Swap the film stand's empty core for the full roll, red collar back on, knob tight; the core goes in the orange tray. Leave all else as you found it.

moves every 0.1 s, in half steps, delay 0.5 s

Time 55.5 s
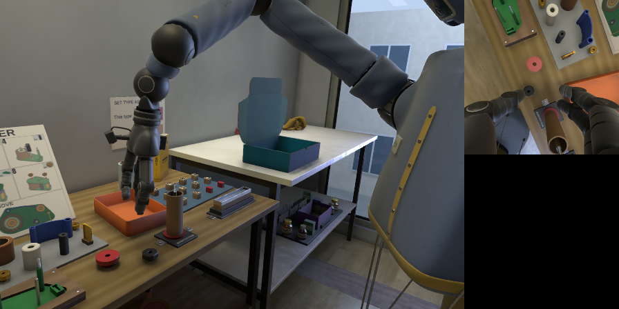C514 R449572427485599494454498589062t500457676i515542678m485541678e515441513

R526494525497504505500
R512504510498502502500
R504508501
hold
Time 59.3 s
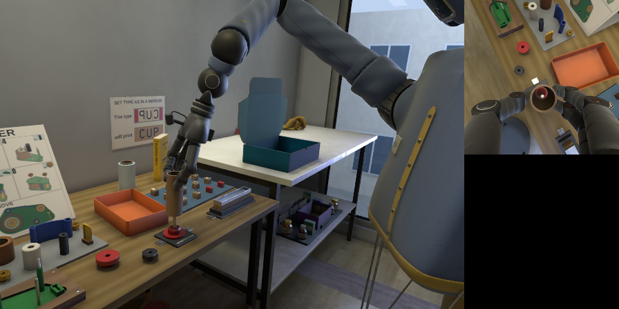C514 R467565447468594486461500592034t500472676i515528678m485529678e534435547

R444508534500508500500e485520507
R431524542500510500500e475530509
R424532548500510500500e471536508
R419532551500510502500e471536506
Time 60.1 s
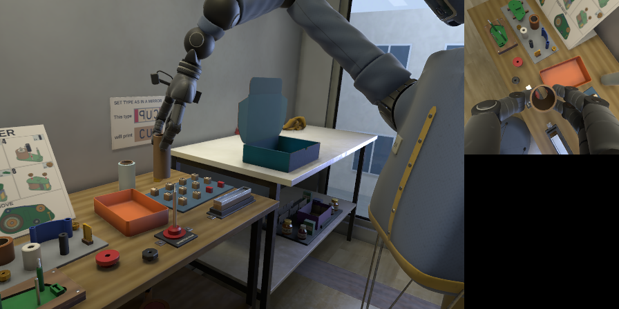C514 R455546455468594488466501594034t500471676i515528678m485529678e542428550

R469562520e465562519
R487550509501502504500
R500528500
R504512497
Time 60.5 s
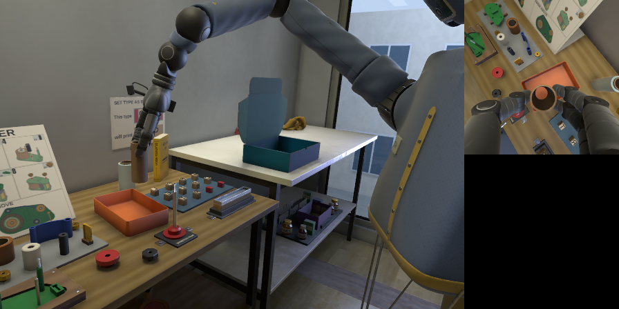C514 R436554467468594490473501596034t500471676i515528678m485529678e535436550

hold
R502500498
hold
hold
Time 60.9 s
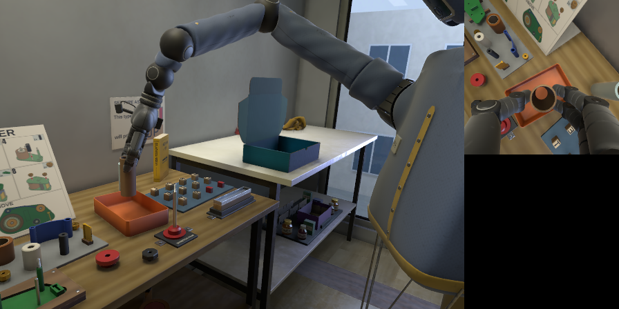C514 R428568472467594491476500597034t500472676i515528678m485529678e528448553

hold
hold
hold
R502496498
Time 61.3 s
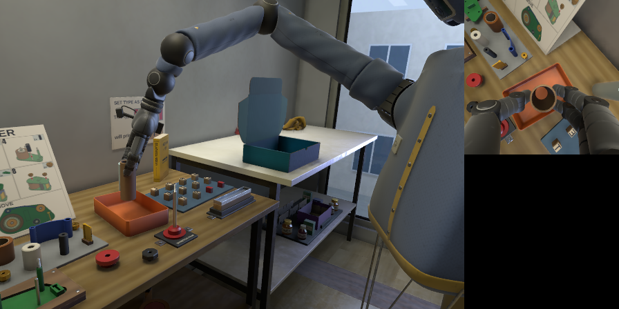C514 R428570472466594492476500597034t500472676i515528678m485529678e527449554

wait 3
R502500498
R502508498
R502522498
R502536498
R502546498
R502548500
R502536500
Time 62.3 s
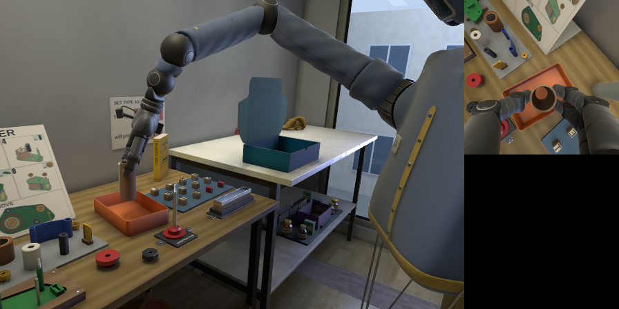C514 R428570472466594492476500597034t500472676i515528678m485529678e527449554

R502522498
R502512498
R502504498
hold
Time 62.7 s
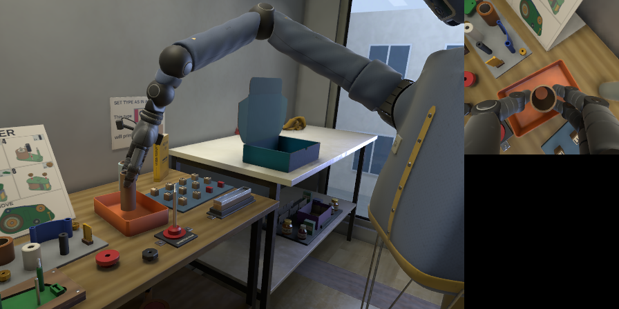C514 R428579472466594492476500597034t500471676i515528678m485529678e524454554

hold
hold
R502498500t500505499i500495499m500495499
R502496500t500501500i500499500m500499500
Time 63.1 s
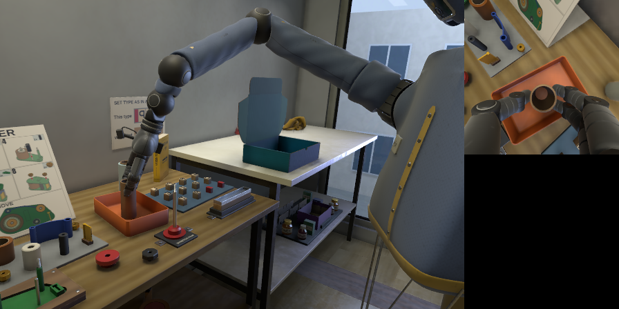C514 R428584472466594492476500597034t500471676i515528678m485529678e522457554

Rt500499500i500502500m500502500
R500496498t500498500i500503500m500503500
Rt500497500i500504500m500504500
R502494498t500492500i500508500m500508500
R502488498t500491500i500508500m500508500
R502480498t500497500i500502500m500502500e503490495
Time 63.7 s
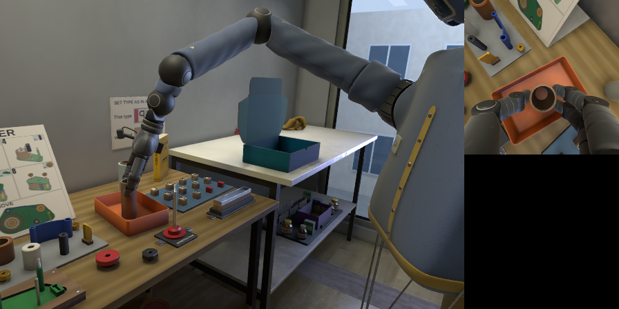C514 R428584472466594492476500597035t500471677i515528678m485529678e522457554

R502464498t500492500i500507500m500507500
R502448502500502500500t500489500i500511500m500511500
R496450519500504500500m500511500
R486462540500506500500
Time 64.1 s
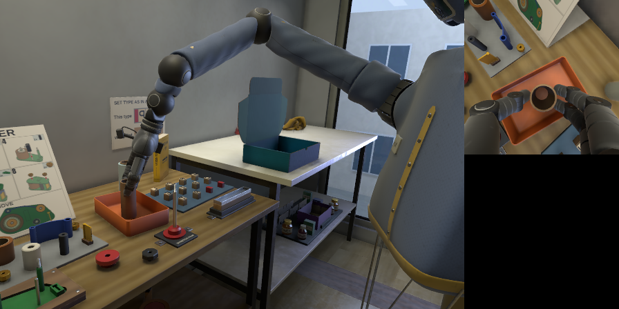C514 R428584472466594492476500597044t500467677i515533679m485533678e522457554

R475476566500508500500
R468484584500510502500
R466486593501512504500e516536550
R466486595501514504500e514542550
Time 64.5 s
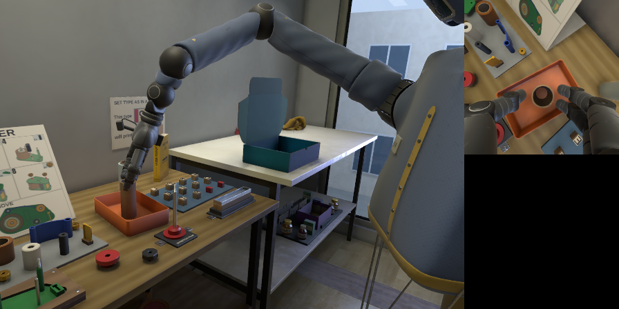C514 R428577472466594492477500597061t500457677i515541679m485541678e525453554

R465488599501514504500e516528540
R464486597501514504500e517516531
R466486593501512504500e513514526
R468490586501512504500
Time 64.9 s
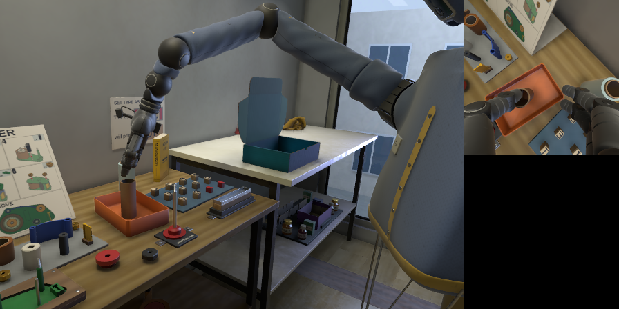C514 R422571486465593494483500598075t500451677i515548679m485548678e529452560

R477500566501510504500
R485508546e500532520
R492510522502504502500e495536517
R499510504e492532510
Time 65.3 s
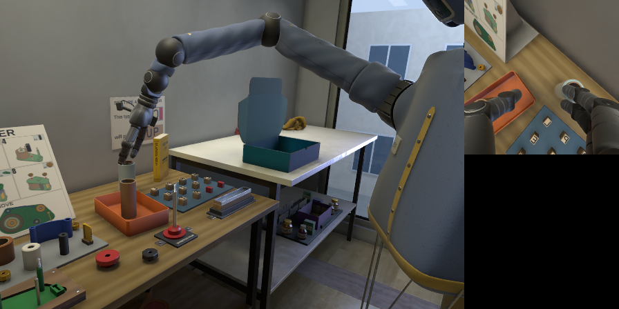C514 R414569508462593497493500600075t500451677i515548679m485548678e534458570

hold
hold
hold
R504502499
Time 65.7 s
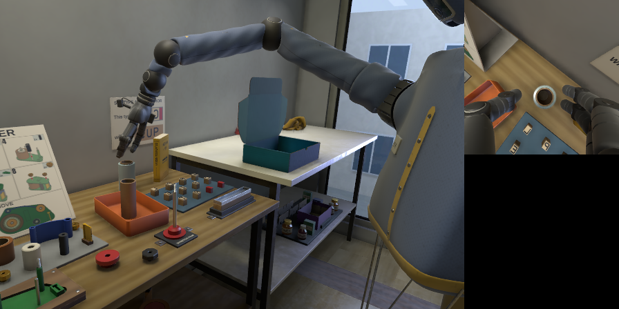C514 R408569524461592499499501600075t500451677i515548679m485548678e536462574

R504508499
R507518496
R509528496
R507540496
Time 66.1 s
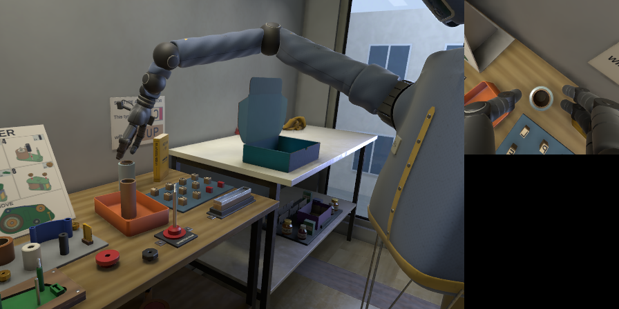C514 R408571525460592500501500600075t500451677i515548679m485548678e535465576

R504546497
R502542498
R502534498t500504500i500496500m500496500
R502520498t500505500i500495500m500495500
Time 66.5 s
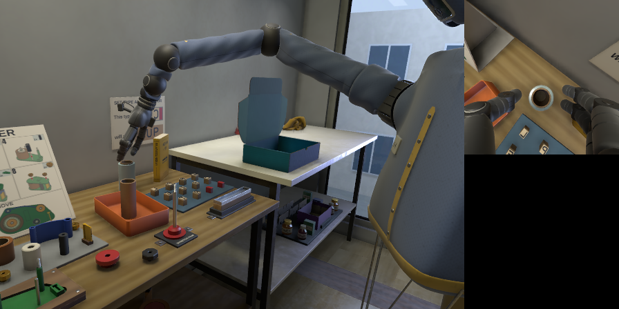C514 R409573525460592500501500600075t500451677i515548679m485548678e535466576

R502508500t500505500
R502500498t500505500i500495500m500495500
R502498498t500505500i500494500m500495500
Rt500505500m500495500
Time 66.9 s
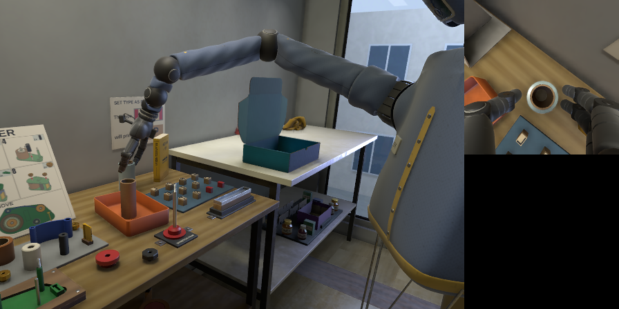C514 R409583525460592501501500600075t500451677i515548679m485548678e533472577

Rt500505500i500494500m500495500
Rt500505500i500494500m500495500
Rt500506500i500494500m500495500
Rt500501500i500494500m500494500
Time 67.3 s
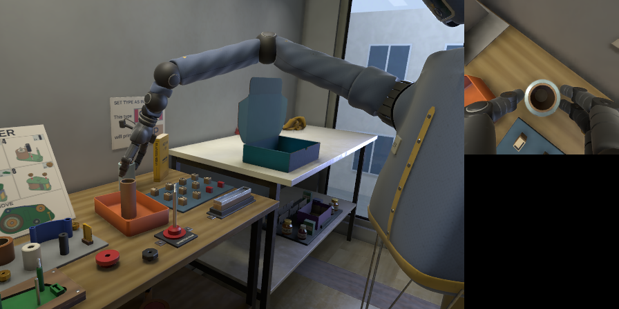C514 R409587525460592500501500600065t500456677i515544679m485543678e533473578

Rt500505499i500496499m500496499
Rt500513496i500490497m500491497
R502492498t500522493i500485495m500486496
R502486498t500524493i500483495m500484496
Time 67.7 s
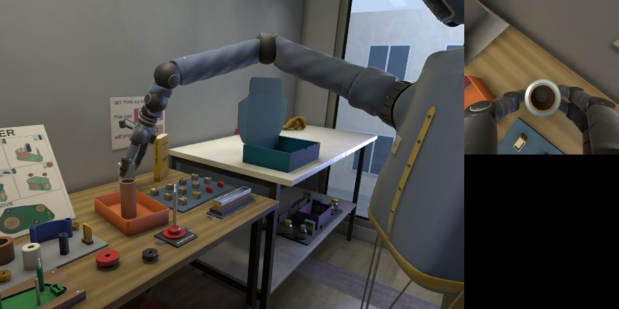C514 R409587525460592500501500600053t500462677i515537679m485538678e533473578

R504468497m500483496
R505452493
R516438478
R529432460e511466494
R545440440500498500500e511464492
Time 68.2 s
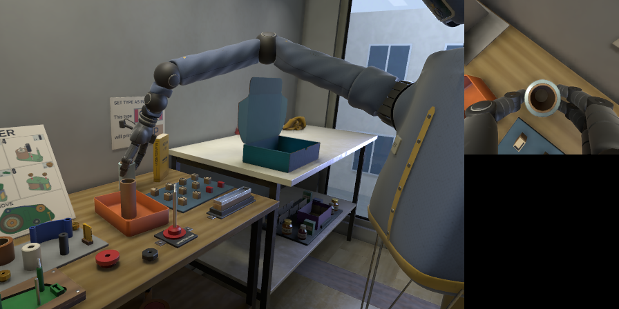C514 R409587525460592500501500600049t500464676i515534678m485536678e533473578

R556454423e506468489
R561464416e501474485
R561466416500498498500e501476485
R561464416e498476482
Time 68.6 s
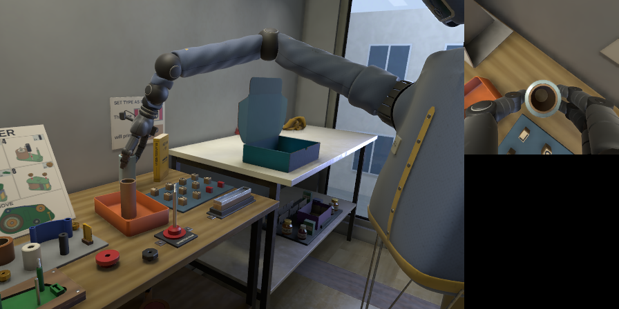C514 R411578523460592500501500600048t500464676i515534678m485536678e535469577

R561462416500498498500e498472478
R562464414e495472475
R561464416500498498500e494470471
R561464416
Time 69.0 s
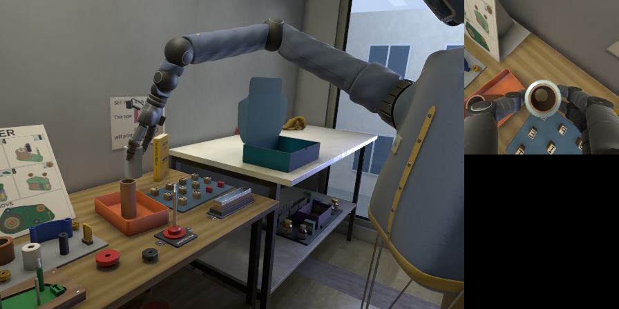C514 R422567508459591500500500600048t500464676i515534678m485536678e537460575

R562462414500498500500
R563462416
R560464414500496498500
R561464416e493464455
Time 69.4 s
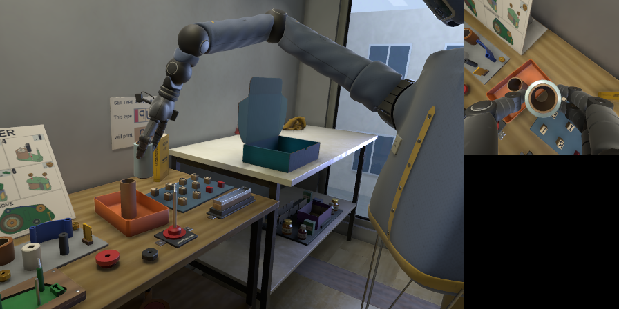C514 R435560489460591499498500600048t500464676i515534678m485536678e537453570

R559466419e494462452
R554468424500498498500
R546474436
R534488454
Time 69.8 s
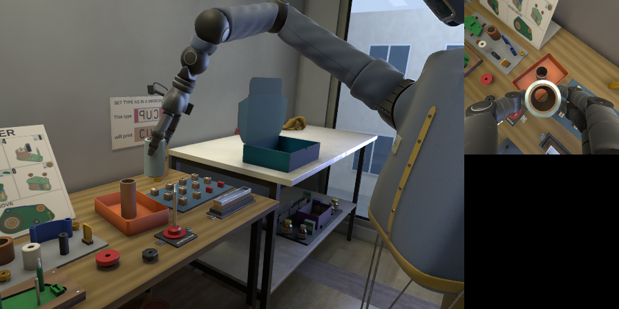C514 R449552471459591499497500600048t500464676i515534678m485536678e536445562

R523500471
R511506484
R505506493500498500500
hold
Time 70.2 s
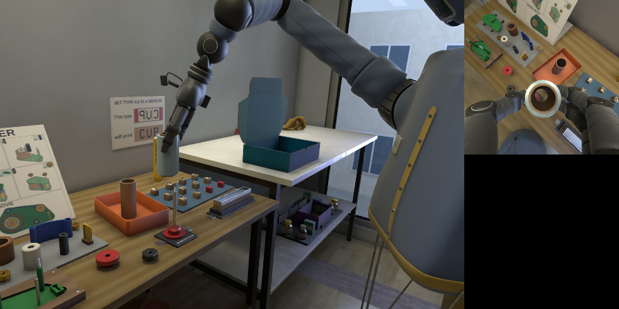C514 R461545454460592498495500600048t500464676i515534678m485536678e535437551

hold
hold
R502502498
R500514498
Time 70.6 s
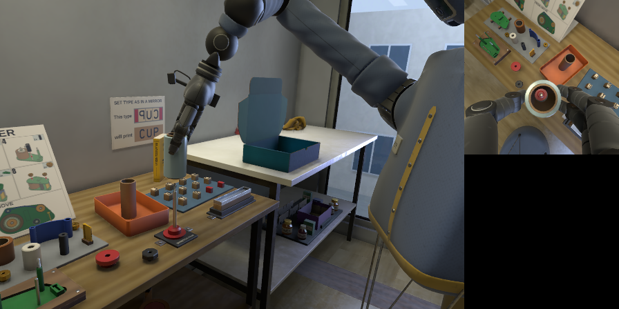C514 R466544447460592498495500600048t500464676i515534678m485536678e533435546

R500536498e484520499
R500558498e475530497
R502574498e467540497
R502584498e463550497
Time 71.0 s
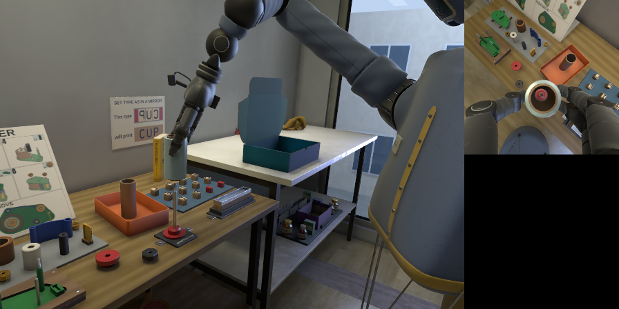C514 R467545446460592498494500600048t500464676i515534678m485536678e533435546

R502586500e463552497
R504584499
R504568499
R502554500
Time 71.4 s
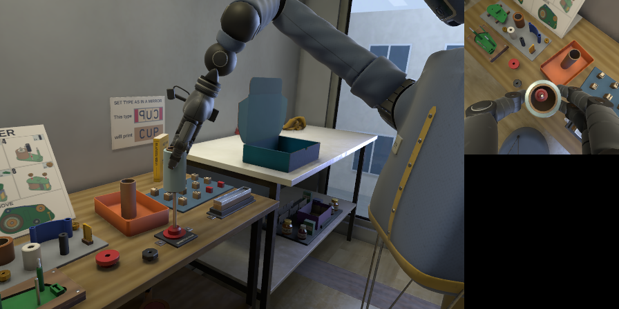C514 R466555446460592498494500600048t500464676i515534678m485536678e530439546

R502538498
R502528498
R502516498
R502508498
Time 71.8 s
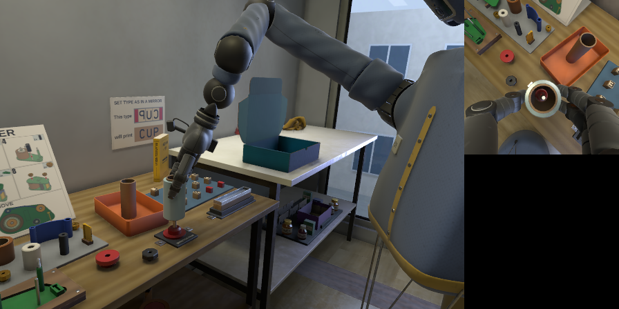C514 R466575446460592498494500600048t500464676i515534678m485536678e521449544

R502502498
hold
hold
Rt500511497i500491498m500491498
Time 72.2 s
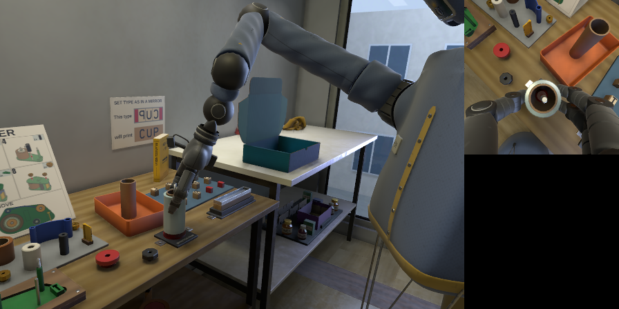C514 R466583447460592498494500600048t500464676i515534678m485536678e517456544

R502498498t500500501i500499500m500499500
R502496498t500498500i500501500m500501500
Rt500497500i500503500m500503500
Rt500497499i500504500m500504500
Rt500493500i500509500m500508500
R502492498t500492500i500509500m500508500
R502484500i500507500m500506500e506492501
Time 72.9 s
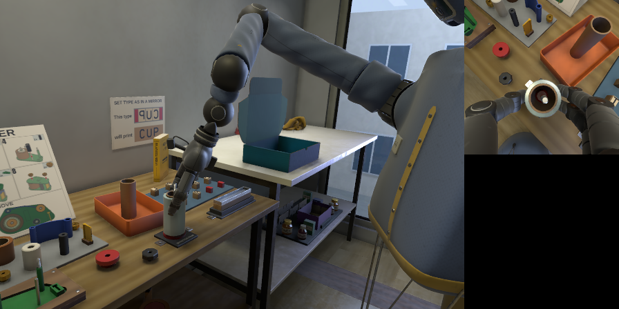C514 R466584447460592498494500600050t500463677i515535678m485536678e517457543

R504468499i500503500e513480504
R504448497t500501500i500499500m500499500e520472506
R499432494t500505500i500496500m500496500e524466505
R492428489502500498500t500502500i500498500m500497500e520468500
R476448470502498491500t500505500i500495500m500496500e502482477
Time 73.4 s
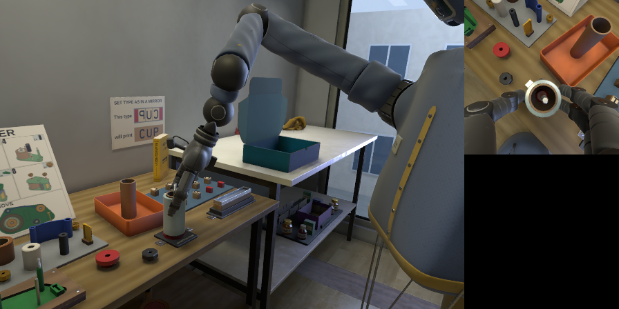C514 R466583446460592498494500600064t500456676i515543678m485543678e517456544

R460478451503496483500t500499500i500500499m500499500e476500452
R444504434504494479500m500501500e457514429
R434522428504494479500i500501500m500501500e446528415
R432530424503494477500e444538405
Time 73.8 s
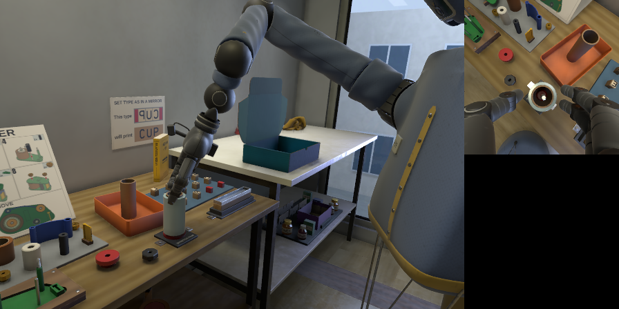C514 R466573446460592497494500600067t500455676i515545678m485545678e521449544

R434530424502494477500e446540397
R436536425502494477500
R439544429502494479500
R450560443501494484500
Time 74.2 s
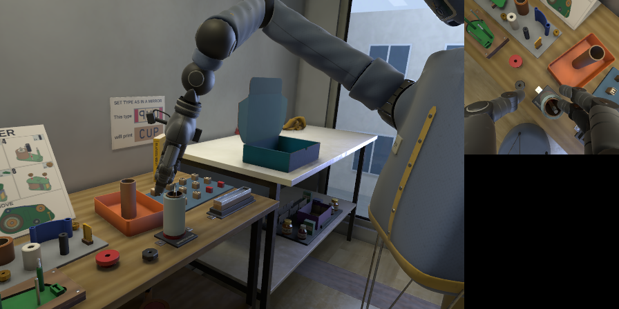C514 R458567437471596498491499600063t500457676i515542678m485542678e517447533

R465572458500496490500
R482568479499498496500
R494552491
R500530498500500502500
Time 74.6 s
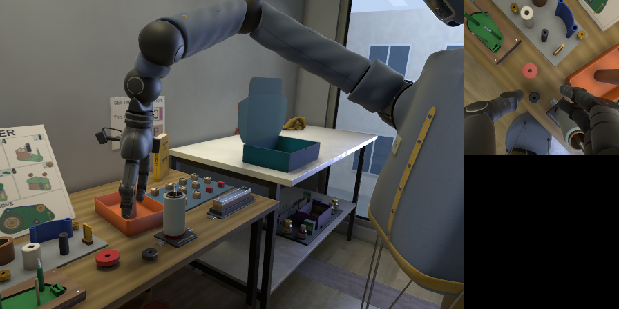C514 R443575420490599500487499599065t500456676i515543678m485543678e505456510

R504514499
hold
R502500500
hold
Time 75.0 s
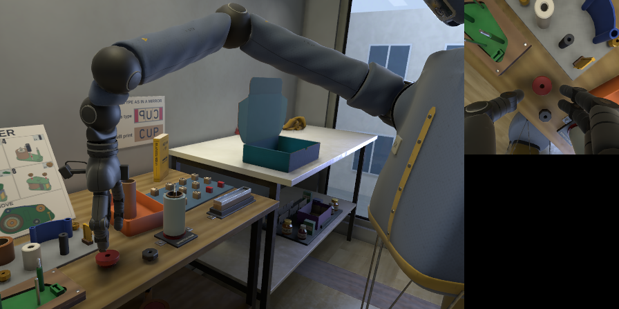C514 R435590411501600500483500599065t500456676i515543678m485543678e498468494

hold
hold
R502496498
R502500498
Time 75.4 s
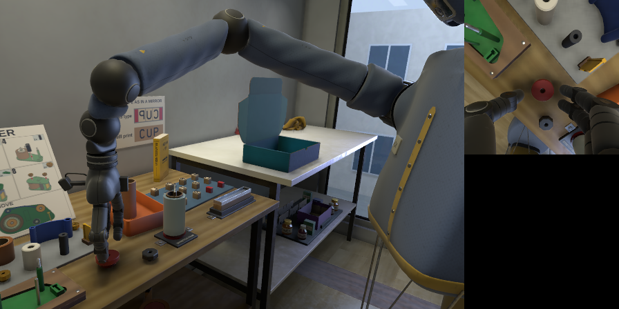C514 R435595411500600500483500599065t500456676i515543678m485543678e497471494

R502506498
R500516500
R500528500
R502532498t500505500i500495500m500495500
R502522498
R502508498i500495500m500495500
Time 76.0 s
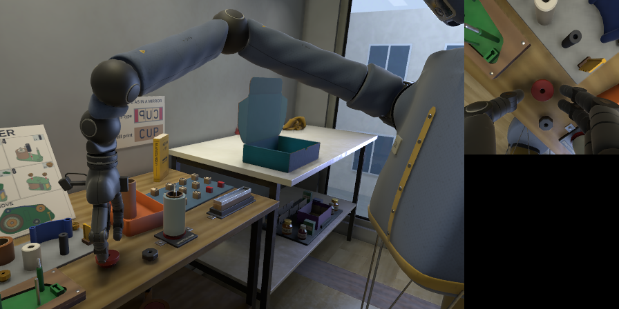C514 R435595411500600500483500599065t500456676i515543678m485543678e497471494

R502500498t500505500i500495500m500495500
Rt500505500i500495500m500495500
Ri500495500m500495500
Rt500505500i500495500m500495500
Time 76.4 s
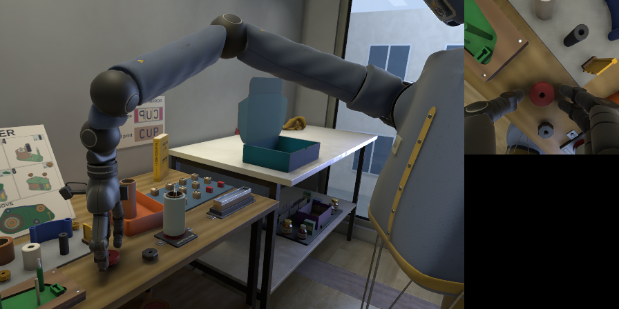C514 R434601411500600500483500599063t500456676i515542678m485542678e496475493

Rt500505500i500495500m500495500
Ri500495500m500495500
Rt500501500i500499500m500499500
Rt500508498i500494498m500494498
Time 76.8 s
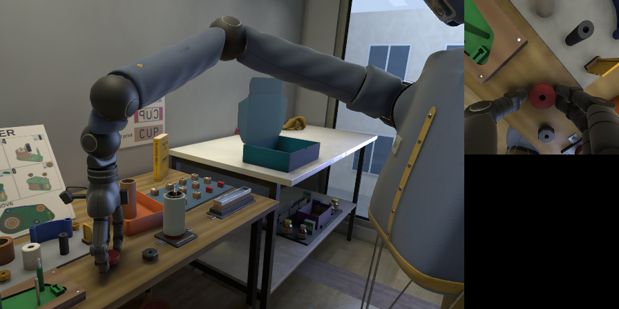C514 R434602411500600500483500599051t500463676i515536678m485536678e495476493

R502496500t500517495i500488497m500488497
R502490500t500523492i500483495m500483495
R502472498
R504448497i500483495m500483495
R509424504m500482495
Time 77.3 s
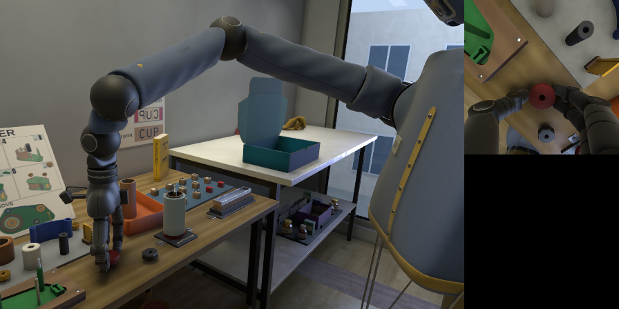C514 R434602411500600500483500599044t500466677i515531679m485532678e495476493

R515408515500498500500
R526406529
R542416545500496500500
R555432560502494498500
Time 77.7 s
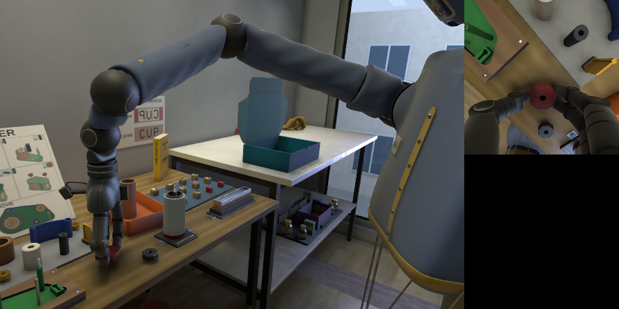C514 R434598411500600500483500599040t500469676i515530678m485532678e496474494

R563444567502494498500e537454574
R565450569502494498500e540458578
R565452570502494498500e541464580
R563454569500494498500e542468577
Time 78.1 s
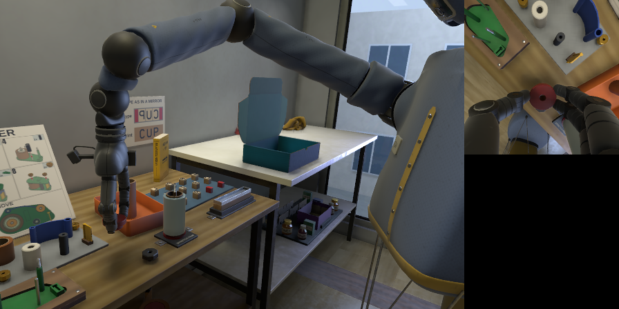C514 R439579416499600500482500598040t500468676i515530678m485531678e501462500

R558456566500494498500
R550468553502494498500
R536488538
R520504520502498498500
